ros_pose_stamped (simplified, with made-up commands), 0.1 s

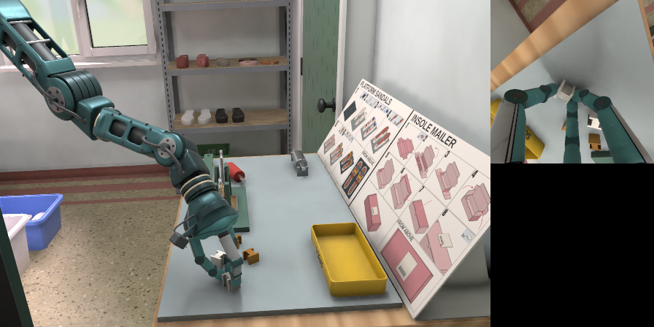R 600 -321 935, 21 -8 -98, -50 85 -18, 15, tips 0 -34 152, 6 3 153, -6 3 153. Base. Camera 650 -986 1413, -1 93 -37, 100 -1 -4
pose: {position: {x: 0.6001, y: -0.3213, z: 0.9350}, orientation: {x: -0.270, y: 0.956, z: -0.067, w: 0.089}}
gripper: {position: 0.0148}
thumb: {thumb_x: 0.0000, thumb_y: -0.0337, thumb_z: 0.1518}
index: {index_x: 0.0057, index_y: 0.0033, index_z: 0.1534}
middle: {middle_x: -0.0059, middle_y: 0.0034, middle_z: 0.1534}
base: {forward: 0.0000, left: 0.0000, turn_left: 0.000}

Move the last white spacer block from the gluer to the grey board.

pose: {position: {x: 0.6002, y: -0.3206, z: 0.9338}, orientation: {x: -0.270, y: 0.957, z: -0.066, w: 0.088}}
gripper: {position: 0.0000}
thumb: {thumb_x: 0.0000, thumb_y: -0.0270, thumb_z: 0.1500}
index: {index_x: -0.0043, index_y: -0.0027, index_z: 0.1474}
middle: {middle_x: 0.0051, middle_y: -0.0026, middle_z: 0.1474}
base: {forward: -0.0001, left: 0.0000, turn_left: 0.000}
